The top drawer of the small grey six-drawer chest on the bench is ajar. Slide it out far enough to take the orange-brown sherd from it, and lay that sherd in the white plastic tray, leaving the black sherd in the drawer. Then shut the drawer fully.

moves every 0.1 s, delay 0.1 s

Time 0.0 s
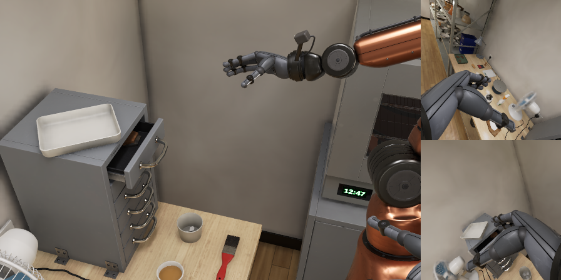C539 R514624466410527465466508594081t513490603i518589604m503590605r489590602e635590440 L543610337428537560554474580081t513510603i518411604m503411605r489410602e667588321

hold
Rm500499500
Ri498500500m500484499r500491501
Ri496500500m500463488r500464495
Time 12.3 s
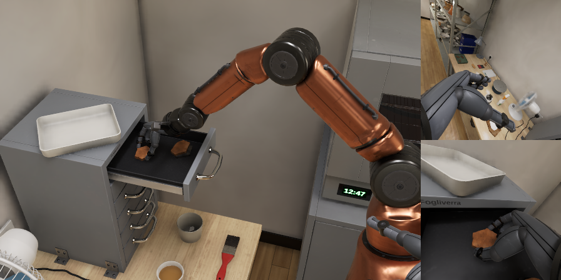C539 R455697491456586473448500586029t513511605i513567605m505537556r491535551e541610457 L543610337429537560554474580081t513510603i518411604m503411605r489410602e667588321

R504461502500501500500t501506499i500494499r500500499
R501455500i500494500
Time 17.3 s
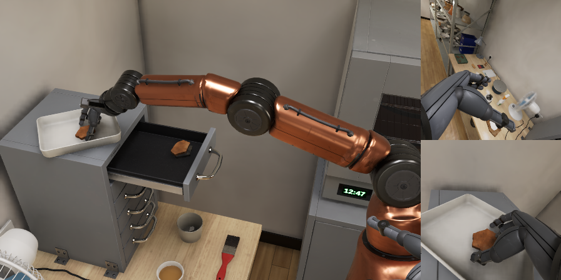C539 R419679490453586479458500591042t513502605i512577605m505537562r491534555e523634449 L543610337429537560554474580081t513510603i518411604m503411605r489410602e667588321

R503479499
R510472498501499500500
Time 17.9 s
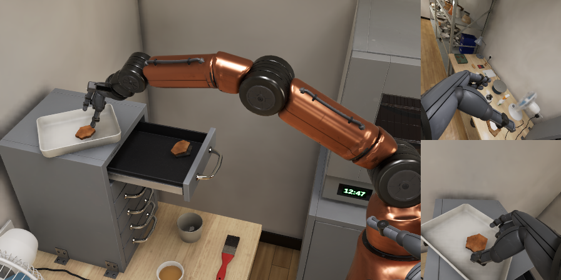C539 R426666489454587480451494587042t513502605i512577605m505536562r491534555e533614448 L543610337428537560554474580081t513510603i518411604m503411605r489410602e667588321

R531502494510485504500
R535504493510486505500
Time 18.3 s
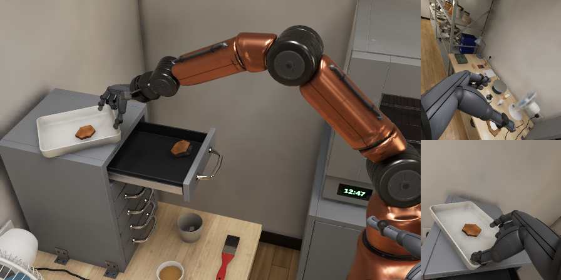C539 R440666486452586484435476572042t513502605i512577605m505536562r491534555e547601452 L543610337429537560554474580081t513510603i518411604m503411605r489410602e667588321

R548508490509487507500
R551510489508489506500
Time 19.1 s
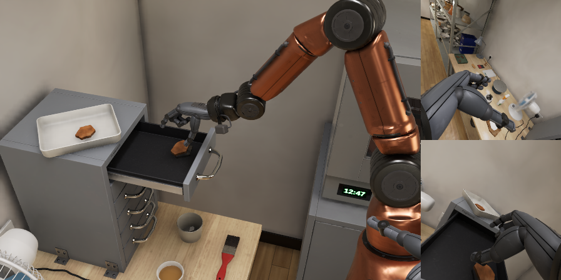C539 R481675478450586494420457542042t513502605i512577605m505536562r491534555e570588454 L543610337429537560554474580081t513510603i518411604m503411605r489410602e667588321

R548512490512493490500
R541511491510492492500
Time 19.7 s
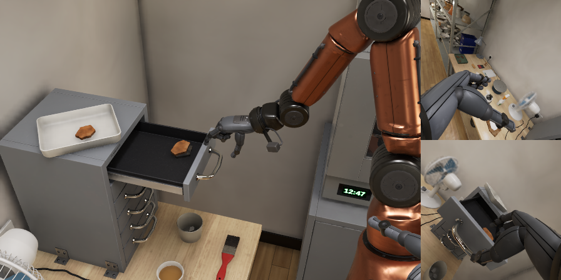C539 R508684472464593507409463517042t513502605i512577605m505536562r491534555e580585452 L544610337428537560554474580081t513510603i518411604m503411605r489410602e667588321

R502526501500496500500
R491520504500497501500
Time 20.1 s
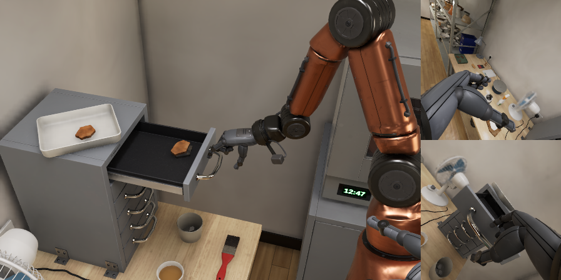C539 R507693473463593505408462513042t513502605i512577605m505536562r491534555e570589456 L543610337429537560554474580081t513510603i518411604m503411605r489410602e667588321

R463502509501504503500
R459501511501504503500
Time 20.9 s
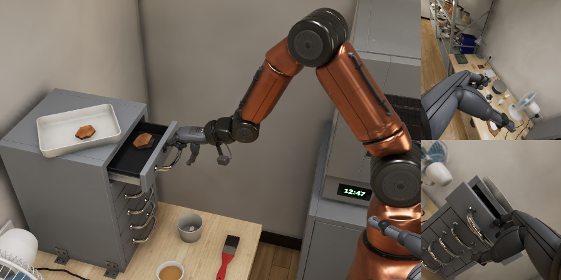C539 R476695482457590511413456522040t513502605i513574606m505536562r491534555e552600457 L544610337428537560554474580081t513510603i518411604m503411605r489410602e667588321

R463501510501504502500
R470500508501503502500i500508499
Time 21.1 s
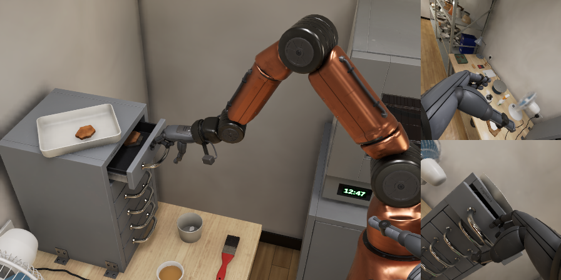C539 R465696485455588512415453524040t513502605i513574605m505536562r491534555e545605456 L544610337428537560554474580081t513510603i518411604m503411605r489410602e667588321

R478500505501502502500i500508499
R486500504
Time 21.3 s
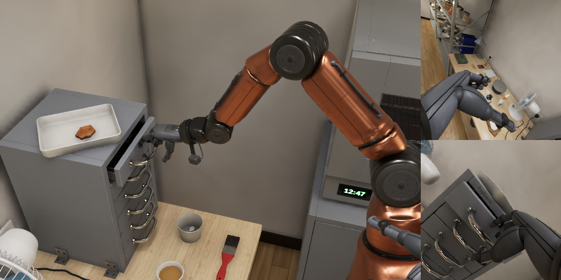C539 R460696486454588513416453525041t513502605i513576605m505536562r491534555e544606456 L543610337428537560554474580081t513510603i518411604m503411605r489410602e667588321

R490500503500500501500
R492501503500500501500i500499500
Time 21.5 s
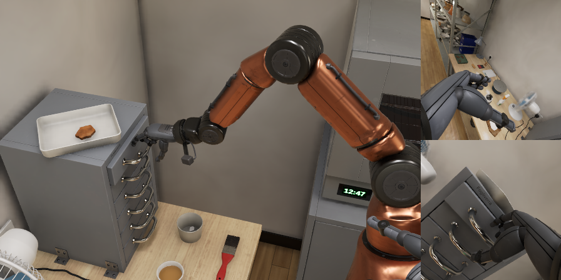C539 R457696487454587514416451526044t513502605i513581605m505536562r491534555e542608456 L543610337428537560554474580081t513510603i518411604m503411605r489410602e667588321

R492501503i500495501
R495500502500500501500i500496501
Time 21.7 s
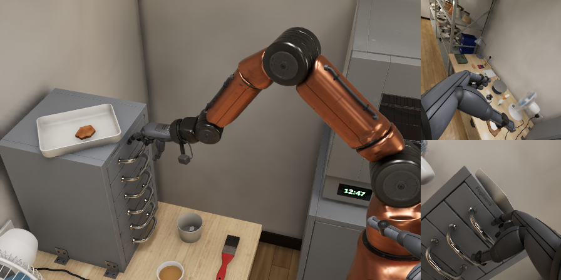C539 R454696488453587514417451526043t513502605i513579605m505536562r491534555e541610456 L543610337428537560554474580081t513510603i518411604m503411605r489410602e667588321

Ri500498500
hold
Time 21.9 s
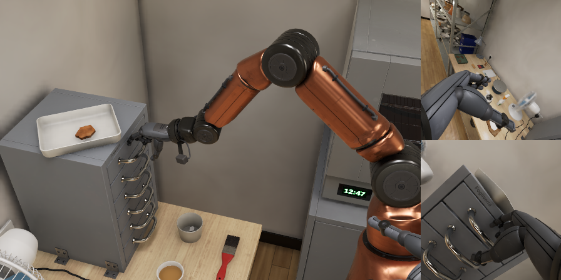C539 R454696488452587514417450526041t513502605i513575606m505536562r491534555e540610456 L544610337428537560554474580081t513510603i518411604m503411605r489410602e667588321

hold
R507493498500500499500t500496500i500506500
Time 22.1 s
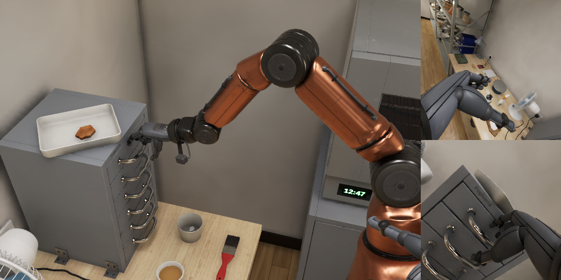C539 R453696488452587514417450526041t513502605i513575605m505536562r491534555e540610456 L543610337429537560554474580081t513510603i518411604m503411605r489410602e667588321

R515485496500500498500t500487499i500516498
R521477494500500498500i500513498
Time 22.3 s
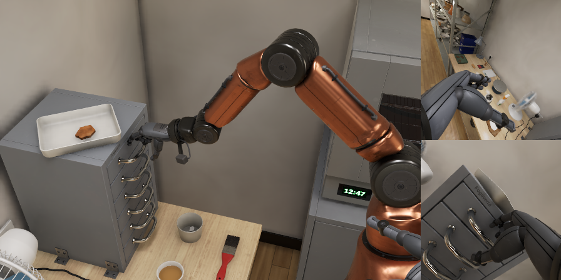C539 R455694488453587514417451526045t513500605i513579606m505536562r491534555e543607456 L543610337429537560554474580081t513510603i518411604m503411605r489410602e667588321

R525473492499500498500
R526473492499500497500
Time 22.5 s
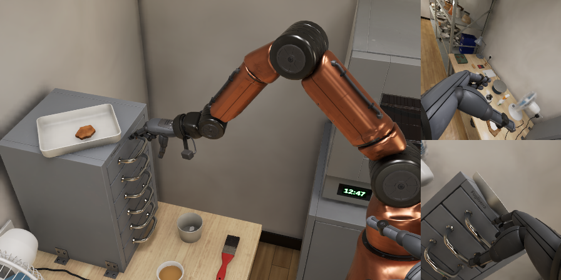C539 R459690487454588514416452526058t513492604i513588604m505536562r491534555e546604455 L543610337429537560554474580081t513510603i518411604m503411605r489410602e667588321

R524474493499500497500
R519479494499500497500
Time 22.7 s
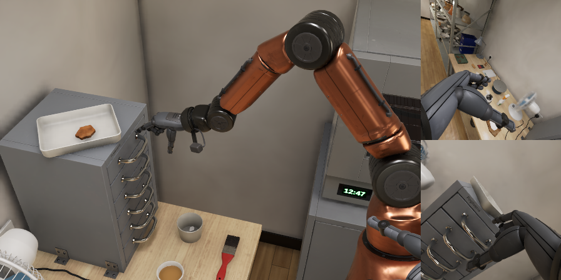C539 R466683485456589514415454526061t513489603i513589604m505536562r491534555e556595454 L543610337428537560554474580081t513510603i518411604m503411605r489410602e667588321

R515484496
R508491498
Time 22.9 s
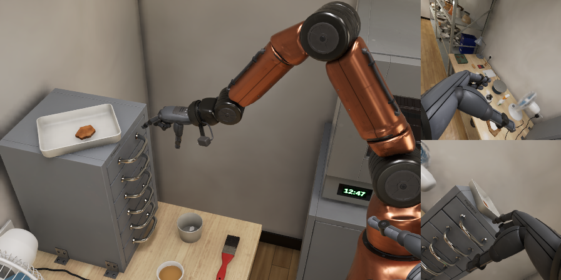C539 R469679484457590513414455526061t513489603i513589603m505536562r491534555e559594454 L543610337428537560554474580081t513510603i518411604m503411605r489410602e667588321

R502497499
hold
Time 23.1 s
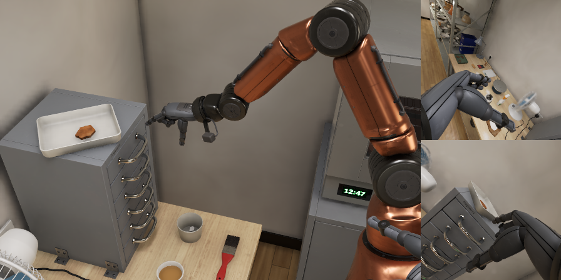C539 R471677483458590513414456526061t513489603i513589603m505536562r491534555e561592453 L544610337428537560554474580081t513510603i518411604m503411605r489410602e667588321

hold
hold
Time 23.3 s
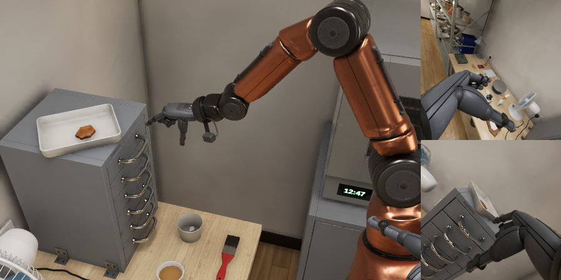C539 R471677483458590513414456526061t513489603i513589603m505536562r491534555e562592453 L543610337429537560554474580081t513510603i518411604m503411605r489410602e667588321

hold
hold
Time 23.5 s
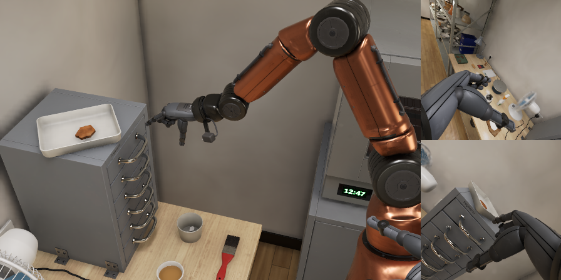C539 R471677483458590513414456526061t513489603i513589603m505536562r491534555e562592453 L543610337429537560554474580081t513510603i518411604m503411605r489410602e667588321

hold
hold
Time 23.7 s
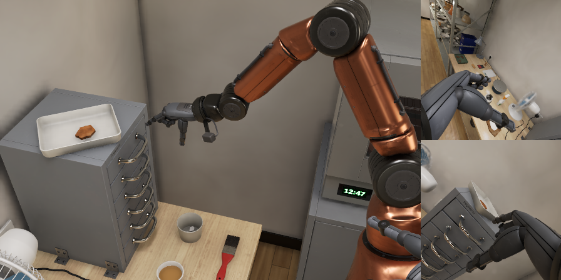C539 R471677483458590513414456526061t513489603i513589603m505536562r491534555e561592453 L543610337429537560554474580081t513510603i518411604m503411605r489410602e667588321

hold
hold
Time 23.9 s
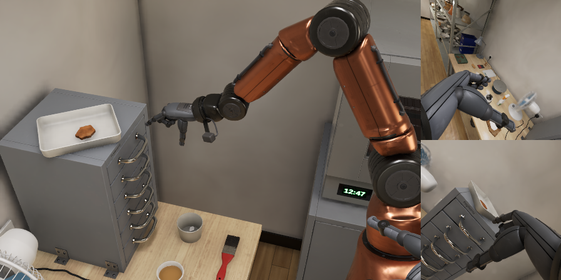C539 R471677483458590513414456526061t513489603i513589603m505536562r491534555e561592453 L543610337429537560554474580081t513510603i518411604m503411605r489410602e667588321

hold
hold
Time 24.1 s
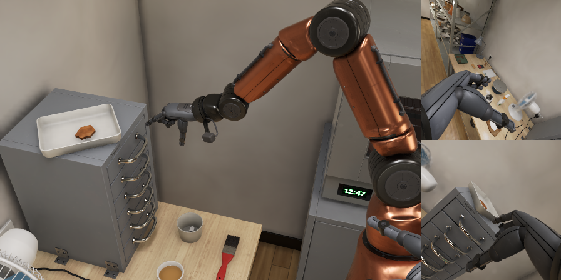C539 R471677483458590513414456526061t513489603i513589603m505536562r491534555e561592453 L543610337429537560554474580081t513510603i518411604m503411605r489410602e667588321

hold
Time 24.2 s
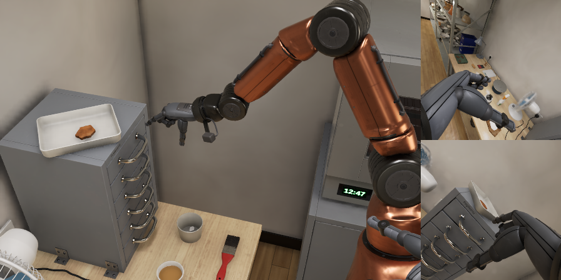C539 R471677483458590513414456526061t513489603i513589603m505536562r491534555e561592453 L543610337429537560554474580081t513510603i518411604m503411605r489410602e667588321

hold
hold
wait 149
done
